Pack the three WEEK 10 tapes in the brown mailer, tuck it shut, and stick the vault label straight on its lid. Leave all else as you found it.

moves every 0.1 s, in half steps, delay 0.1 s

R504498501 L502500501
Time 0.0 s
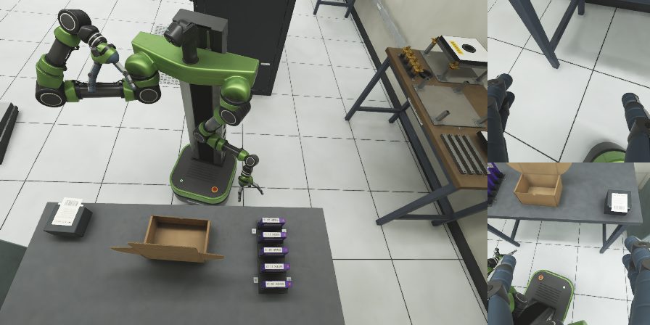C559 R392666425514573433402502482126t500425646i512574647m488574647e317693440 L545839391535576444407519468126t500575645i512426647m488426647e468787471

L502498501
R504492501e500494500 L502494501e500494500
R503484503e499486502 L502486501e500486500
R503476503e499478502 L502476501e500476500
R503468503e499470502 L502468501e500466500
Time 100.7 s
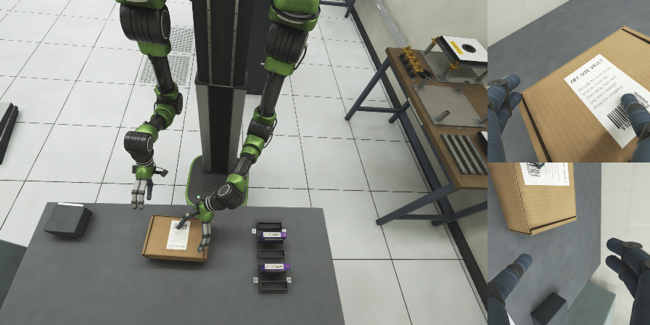C559 R427717332496562421497421439090t500446646i512553647m488553647e437701444 L472736302460557429426526562122t500574643i512435647m488434647e539700412

L497504427t500494502
L499502430t500492503
L500490439t500491504
L503476453497496497500t500490504
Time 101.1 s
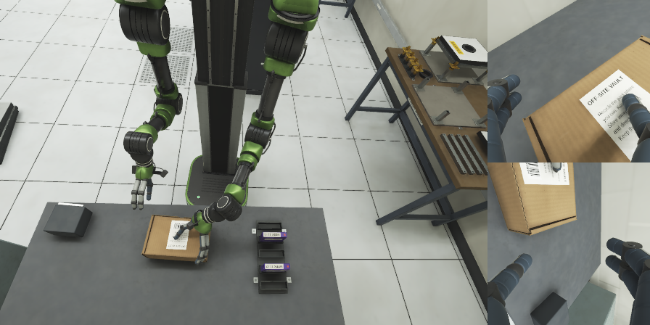C559 R427717332496562421497421439090t500446646i512553647m488553647e437701444 L472736291459558429427526563122t500573643i512435647m488434647e536697402

L517456481499492497500t500490503
L535440514504488501500t500495501
L560438548509482505500t500501500
L581446572513476506500t500503499
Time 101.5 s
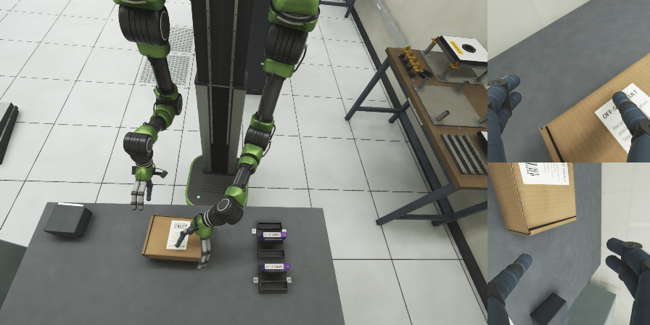C559 R427717331496562421497421438090t500446646i512553647m488553647e437701444 L475730288463558428424526560112t500563646i512435647m488434647e536696399

L596454584514472509500
L600458585516472510500
L599462582516472510500
L590466577516474510500
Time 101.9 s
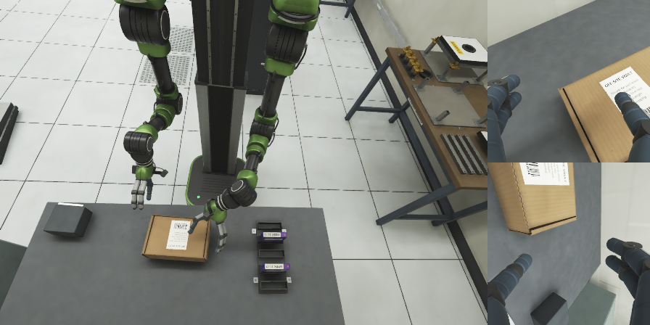C559 R427717332496562421497421439090t500446646i512553647m488553647e437701444 L491722302471563428414516549115t500566646i512435647m488434647e543700416

L575472566513478506500
L557478551511482506500
L535486533
L519492517
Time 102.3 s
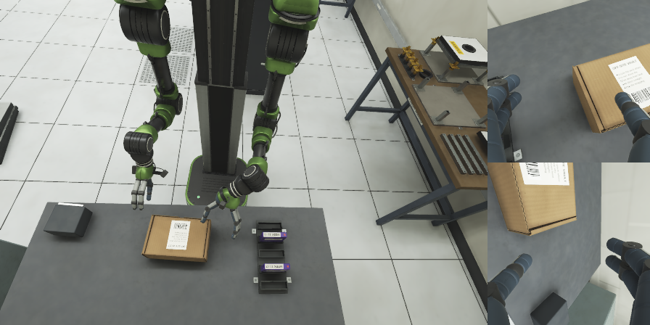C559 R427717331496562421497421439090t500446646i512553647m488553647e437701444 L501718311476567429409510540115t500566646i512435647m488434647e545701425

hold
hold
hold
hold
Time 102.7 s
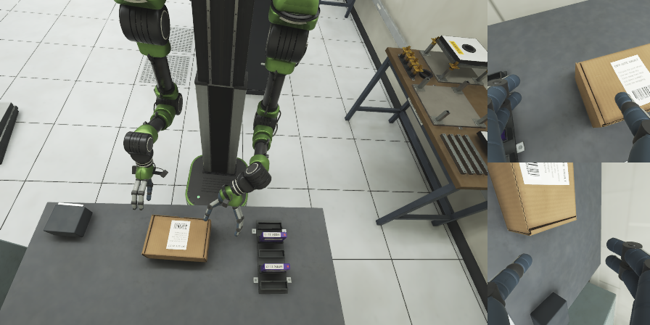C559 R427717331496562421497421438090t500446646i512553647m488553647e437701444 L502718311477567429409510540115t500566646i512435647m488434647e545701426

hold
hold
hold
R501498504
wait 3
L486504493496504499500
L469510481493510496500
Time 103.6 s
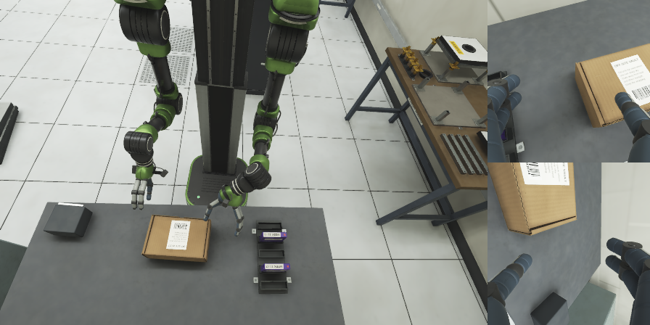C559 R427717332496562421497421438090t500446646i512553647m488553647e437701444 L502718311477567429409510540115t500566646i512435647m488434647e545701426

L441520461489518494500
L420526443486526491500
L401534430482532490500
L393538423480536489500
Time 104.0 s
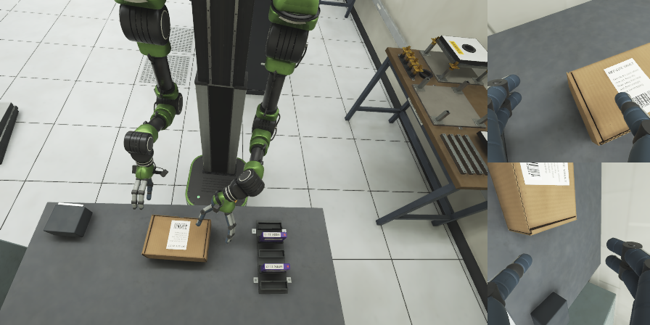C559 R427717332496562421497421439090t500446646i512553647m488553647e437701444 L493721305472564428413516548115t500566646i512435647m488434647e544701420

L394544426480534489500
L404548435482530492500
L429552453487520494500
L457556473
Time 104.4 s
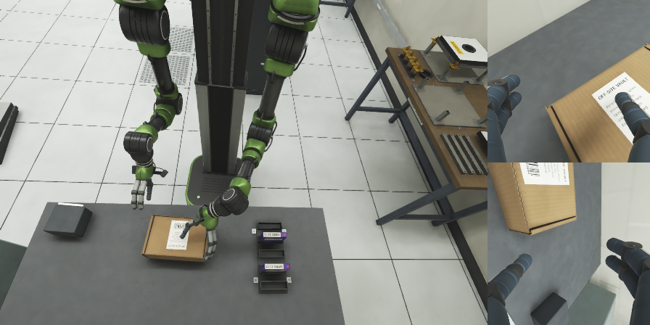C559 R427717332496562421497421438090t500446646i512553647m488553647e437701444 L477728293463559428424526560115t500566646i512435647m488434647e539698406

L479550487
L492540493498502499500
L498526495
L500516494
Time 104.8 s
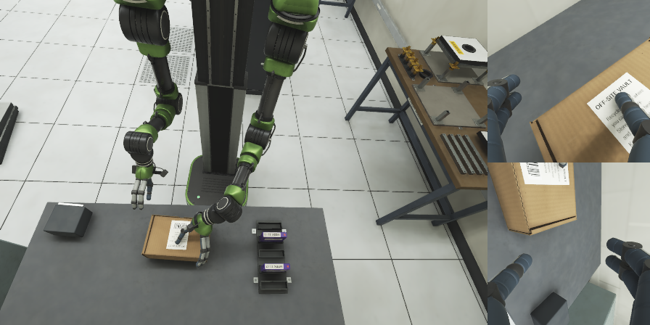C559 R427717332496562421497421439090t500446646i512553647m488553647e437701444 L473735290461557428426528562115t500566645i512435647m488434647e536696401

L500514494
L501514492
L499512489
L500512487
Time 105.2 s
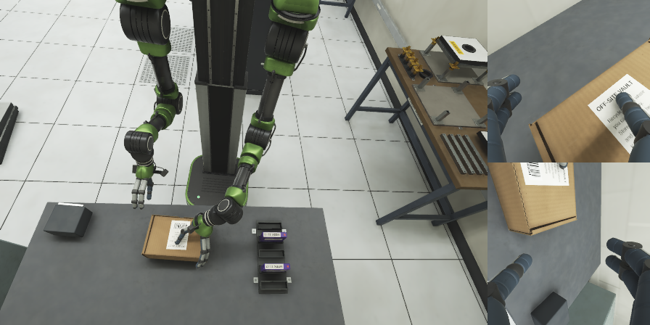C559 R428717332496561421497421439090t500446646i512553647m488553647e437701444 L473736289459557429426526563116t500567645i512435647m488434647e536696399

L499512489
L501510490
L501508490t500498501
L501502490
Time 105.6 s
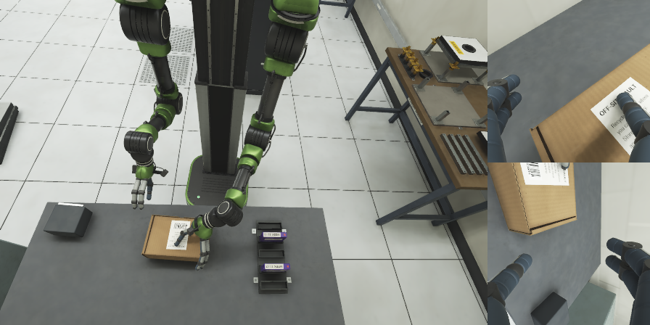C559 R427717332496561421497421439090t500446646i512553647m488553647e437701444 L472736288459557429426525563116t500568645i512435647m488434647e535695398

L502482494t500497502
L508458501499496496500
L532440524503488499500t500496501
L561432550509480505500t500500499
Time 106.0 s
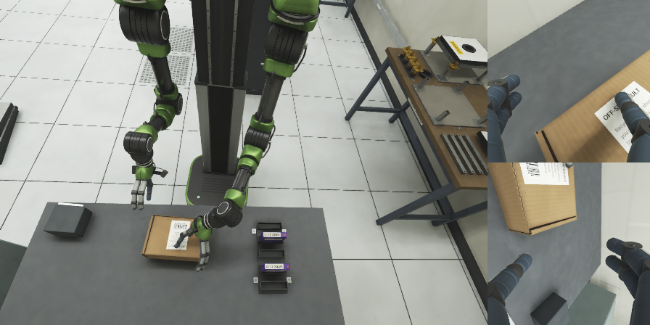C559 R427717331496562421497421438090t500446646i512553647m488553647e437701444 L473733286461558429426527562114t500566646i512435647m488434647e535695397

L589438575514472509500t500501499
L604446586518468510500
L605452589518468510500
L601458583518468510500
